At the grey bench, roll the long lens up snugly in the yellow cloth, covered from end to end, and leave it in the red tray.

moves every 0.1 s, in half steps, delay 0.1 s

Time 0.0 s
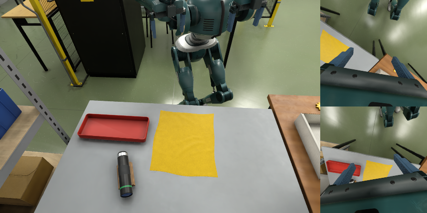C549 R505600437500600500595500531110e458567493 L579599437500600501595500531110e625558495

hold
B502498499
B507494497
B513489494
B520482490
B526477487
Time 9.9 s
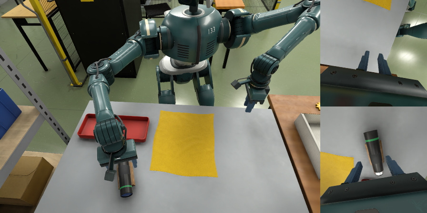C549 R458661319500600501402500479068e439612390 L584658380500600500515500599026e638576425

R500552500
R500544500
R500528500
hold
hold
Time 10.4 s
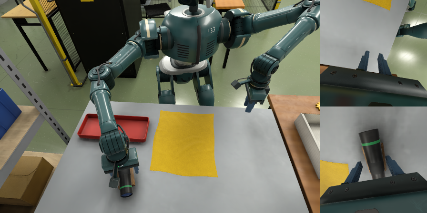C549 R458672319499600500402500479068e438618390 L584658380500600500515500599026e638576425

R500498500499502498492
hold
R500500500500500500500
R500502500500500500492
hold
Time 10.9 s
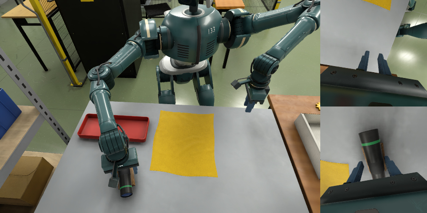C549 R458672319500600500402500480056e438618390 L584658380500600500515500599026e638576425

R500500500500500500492
hold
R501500502500500500492
hold
R500500500
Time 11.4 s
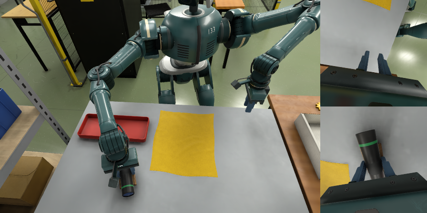C549 R457672319500600500402500480042e438618390 L584658380500600500515500599026e638576425

hold
R500500500500500500492
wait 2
R500470500
R501442502500498500500
R513424508498494501500
R528428520501490502500
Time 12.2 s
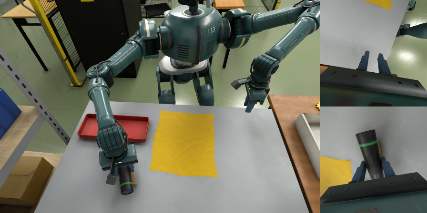C549 R458665319500600500402500479042e438616390 L584658380500600500515500599026e638576425

R540450529500478500500
R548476533500468500500
R552494540501464502500
R560496544502462499500
R564498547502462499500
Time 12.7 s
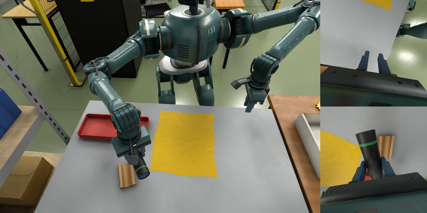C549 R470656328499600500411499455042e436612392 L584658380500600500515500599026e638576425

R563500545500462500500e500494500
R563500545500462500500
R563500545502464499500
R563500545502464499500
R561500546501462502500
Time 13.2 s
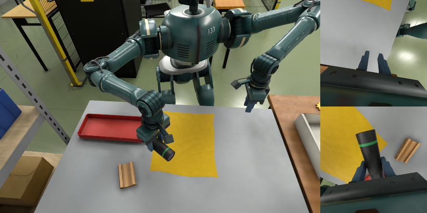C549 R488656340500600500432500427042e436612392 L584658380500600500515500599026e638576425

R561500546501462502500
R564500547500462500500
R563500545500464500500
R562500543500464500500
R558504541502462499500
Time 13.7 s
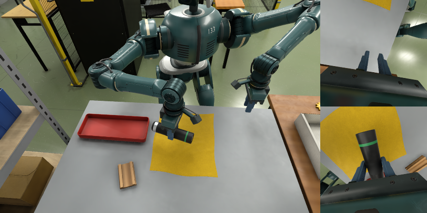C549 R505657351499600499461499408042e441612389 L584658380500600500515500599026e638576425

R550508537502464499500
R541518530500472500500
R534530523500482500500
R520544513
R510552508
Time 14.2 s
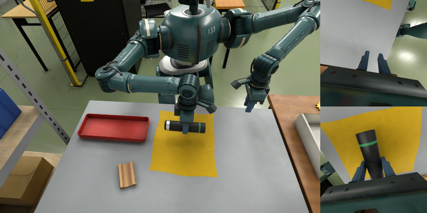C549 R516662360500600500485500401042e447614386 L584658380500600500515500599026e638576425

R502548503
R500542500
R500530500
R500516500
R500504500
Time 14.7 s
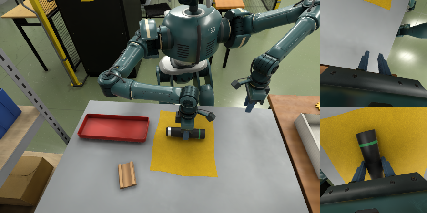C549 R517674360500600500485500401042e448620385 L584658380500600500515500599026e638576425

hold
hold
R500498500500500500500
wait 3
R500500500500500500516
hold
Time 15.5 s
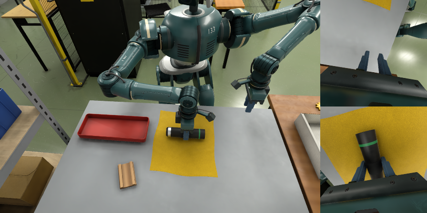C549 R517674360500600500485500401042e448620386 L584658380500600500515500599026e638576425

hold
hold
hold
R500484500
R499462503501500502492
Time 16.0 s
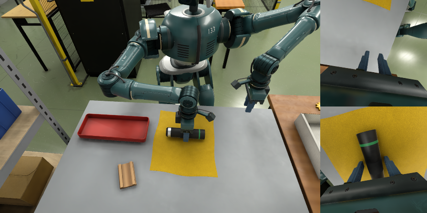C549 R517673360500600500485500401058e448620386 L584658380500600500515500599026e638576425

R489454519499500498500 L482502502501500504500
R472458542497500492492 L458506506502500506500
R459474562498500487500 L430510510502500511500
R451490575500500486492 L408512512502500513500
R447500580500500486500 L399514513501500516500e454502463
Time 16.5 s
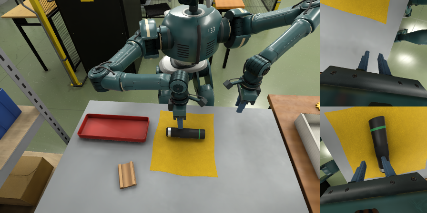C549 R511664370507600498485499401040e439617390 L573660382494600501514500599026e635577422

R448502582499500484492 L396514513502500518500e452504462
R452506577500498486500 L403518513504500517500e455510465
R460512567500498486500 L417522511503500515500
R471524547501500490500 L441528508500500512500
R483532525 L469536504
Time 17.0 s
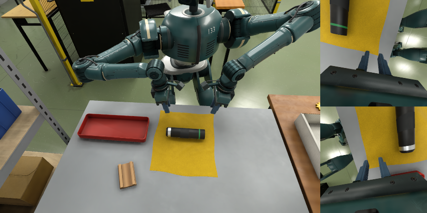C549 R499665390520598497486500401028e418619408 L548665385481598503515500599026e622579412

R493538512 L488542500
R498540504500500500497 L497542499
R500528500500500500500 L500528500
hold
R500502500
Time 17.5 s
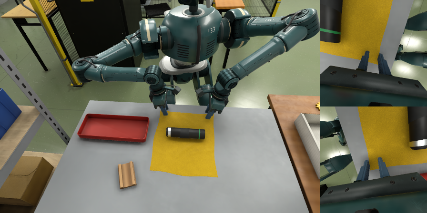C549 R497674392520598497485500401025e414622412 L545674385479598503515500599026e618584408

L500500500
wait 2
L500502500
R499506496 L501506502
R501510494 L499510503
R502512496 L498512501
R502510499 L498512501
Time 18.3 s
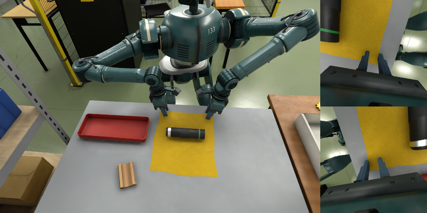C549 R497675392520598497485500401025e414623412 L545675386479598503515500599026e618584407

R502508499 L498510501
R502508499 L498508501
hold
hold
R500506500
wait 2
R500506500500500500492 L500508500500500500492
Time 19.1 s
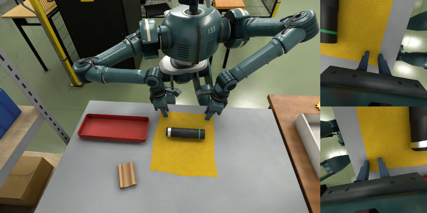C549 R498676392520598497485500401025e415624412 L545676386480598503514500599026e617585407

hold
R499506498500500500492 L500508500500500500492
R501506497500500500493
R501506497500500500495 L502508499500500500495
R499506498500500500496
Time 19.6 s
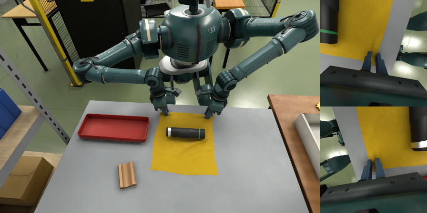C549 R498676392520598497485500401008e415624412 L545676386479598503514500599009e617585407

R499506498500500500497 L500508500500500500497
hold
R500506500500500500497 L500508500502500499497
hold
R499502498 L501502497
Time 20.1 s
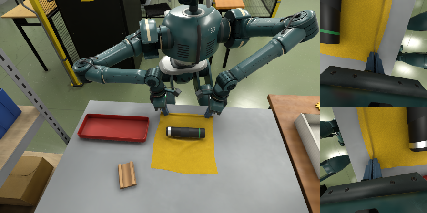C549 R498676391521598497485500401002e415624412 L545676386480598503514500599002e617585407

R497488495 L501486494
R494468487 L500466486
R495450477 L499446477
R494446468 L497442466
R493448459 L496444457500500500500
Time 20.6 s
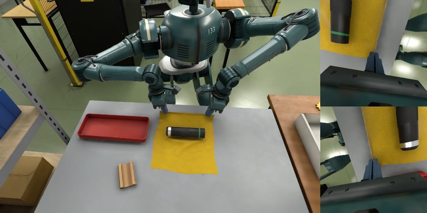C549 R497668388521598497485500401002e414621412 L545668382480598503514500599002e618583408

R493450449 L494446447
R491454439 L493452435
R490466430 L492464426e469506485
R489484424 L491484420e460514479
R490502426 L489504421
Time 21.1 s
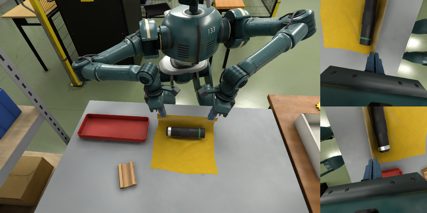C549 R494657372522598497486500401002e418618408 L542656365479598504514500599002e615583406

R491522434 L492524429
R494534447 L493538442
R495540460 L495544456
R497538473 L498542471
R498532487 L500536488
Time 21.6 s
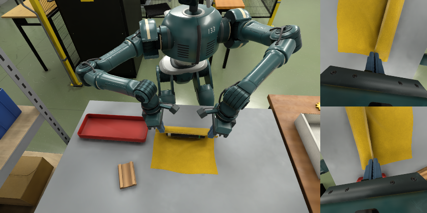C549 R492664358521598497486500401002e422620403 L540664350479598504515499599002e604593400

R499526496 L501528502
R499520498 L501518504
R500512500 L500512500
R500506500
L500502500
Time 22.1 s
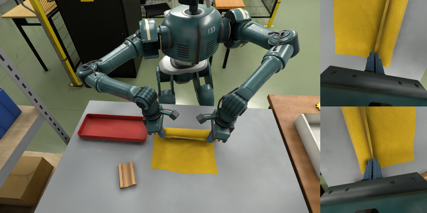C549 R492669356521598497485500401002e422623403 L540669349479598503514500599002e604596399

hold
hold
hold
R500500500501500502514 L500500500500500500514
hold
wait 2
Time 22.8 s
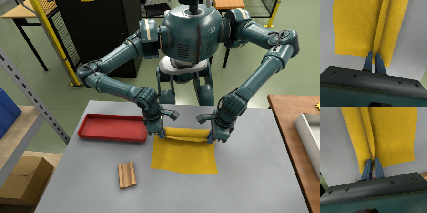C549 R492669356520598497485500401014e422623403 L540669349479598503514500599014e604596399

R499500498 L499500498
R498498489e502490496 L498498489
R497492481e504492495 L498492482
R497474478e507492493 L497476478
R500460481500500500503e511482488 L500458478500500500540
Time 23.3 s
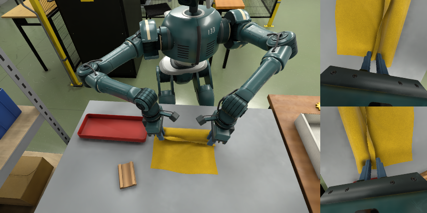C549 R492668354520598497485500401016e423622402 L540669347479598503514500599016e602597398

R512458492499500503500e518480481 L516454485500500500540
R528462503500500507500 L538456489500500500540e521478510
R543476518502500511500e532486472 L567466500500500500540
R550494529500500512500 L588480510500500500540
R556502535502500513500 L596488519500500500540
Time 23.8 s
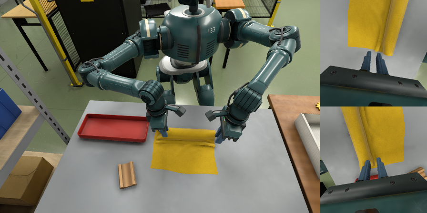C549 R497659353516599498486500401019e429617397 L547658344479598503514500599016e606593400

R557500537502500513500 L593486530501500497540
R557500537500500512500 L585488550500500493540e576470543
R553502534500500512500 L573492567500500488540e572464551
R547506532502500511500 L564492576498500487540e564464554
R541512526501500509500 L560494580498500487540e559470557
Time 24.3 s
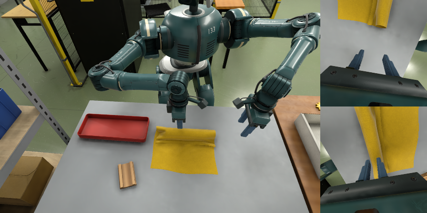C549 R512659363505600499486500401019e441615389 L571655354484599502514500599059e627587411

R524518515501500504500 L558494582500500488540e557474561
R509524506 L559494583500500488533
R501518502 L558494582498500487500
L555494577501500487500
L544496560501500490500
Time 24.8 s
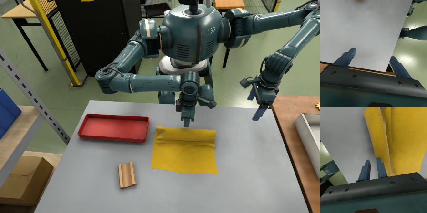C549 R518664366500600500486500401019e447616386 L587653376495600500514501599104e643580427

L531496540500500493500
L516498521
hold
hold
hold
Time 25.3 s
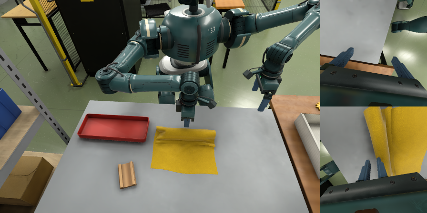C549 R518664366500600500486500401019e447616386 L594652386500600500515500599110e649580435

hold
R499508496
R500514493
R499516496
R501514497
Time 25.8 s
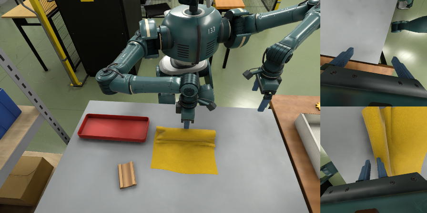C549 R518666365500600500486500401019e447617386 L594652386500600500515500599110e649580435

R499512498
R500510500
hold
hold
hold
R496508476503500501500
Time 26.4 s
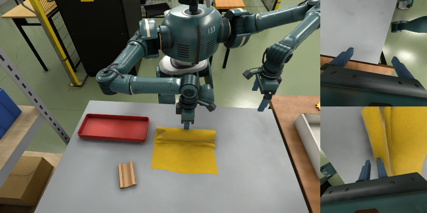C549 R518667365501600499486499401019e447617386 L594652386500600500515500599110e649580435

R493508452504500502500
R491510442
R491512442
R491512442
R491508442
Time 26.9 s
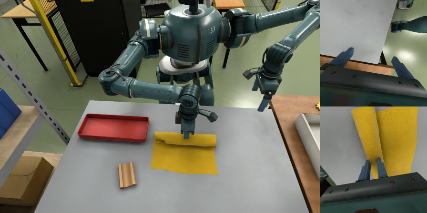C549 R516667353500600500486500401019e449617385 L594652386500600500515500599110e649580435

R489506440501500502497
R489506440501500502496
R493506452498500501509
R495508467
R497500481
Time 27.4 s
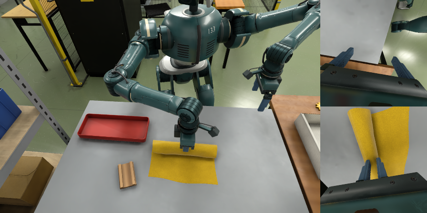C549 R514666339500600501486501401018e455617383 L594652386500600500515500599110e649580435

R498490494
R500482519
R504482543
R506496553
R508506552
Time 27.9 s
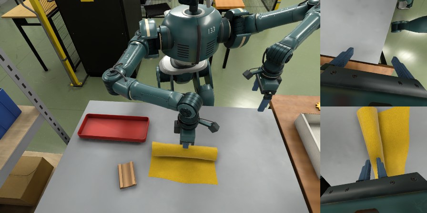C549 R514663343500600500486500401018e454615383 L594652386500600500515500599110e649580435

R505508533
hold
hold
R500500500
hold
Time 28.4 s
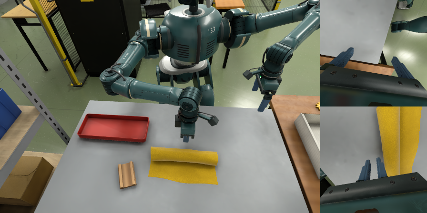C549 R515664349500600501486500401018e451616384 L594652386500600500515500599110e649580435

hold
R498500482
R496498464
R494498458
R495500463
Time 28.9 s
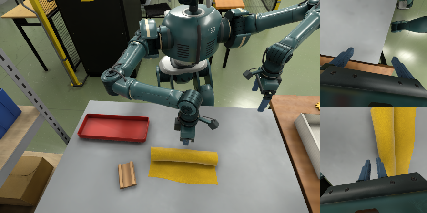C549 R515664344500600501486501401018e452616384 L594652386500600500515500599110e649580435

R497508478500500500500
R500514493
R501516497
R499512491
R496508476
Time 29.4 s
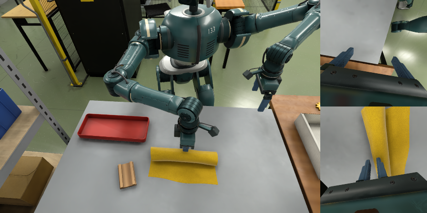C549 R514667340500600501486501401018e455617383 L594652386500600500515500599110e649580435

R494506461
R493510452
R492510448
R493510445
R493508445
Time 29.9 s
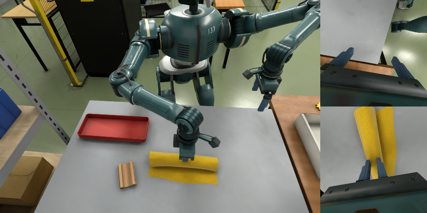C549 R512667329500600500486500401018e460616381 L594652386500600500515500599110e649580435

R494504447501500502500
R492508448
R493510457
R495508470
R497498481
